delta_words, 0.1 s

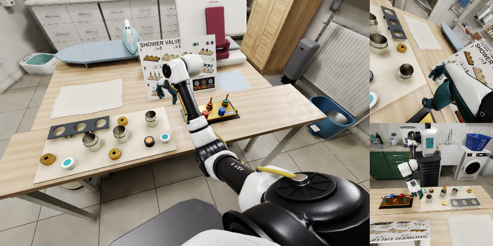R -68 493 542, 0 100 0, -79 0 61, 57, tips 15 10 124, 24 82 125, 6 83 125, -10 41 64, -21 39 59. Base. Camera 630, 2 78 63, 100 -2 0

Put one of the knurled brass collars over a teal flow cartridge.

R left 58 near 12 ccw 8 close 1t500500500i500500500m500500500r500500501l500500500 B500500500
